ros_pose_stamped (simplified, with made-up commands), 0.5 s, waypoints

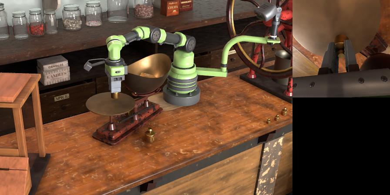R 373 -240 206, 0 0 -100, -88 -47 0, 15. Camera 1767 87 890, -88 -13 -45, -15 99 2
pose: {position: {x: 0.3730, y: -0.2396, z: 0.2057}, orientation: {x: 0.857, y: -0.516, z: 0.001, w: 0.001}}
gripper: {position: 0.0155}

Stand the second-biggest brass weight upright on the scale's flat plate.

pose: {position: {x: 0.3728, y: -0.2392, z: 0.1826}, orientation: {x: 0.857, y: -0.516, z: 0.001, w: 0.001}}
gripper: {position: 0.0004}
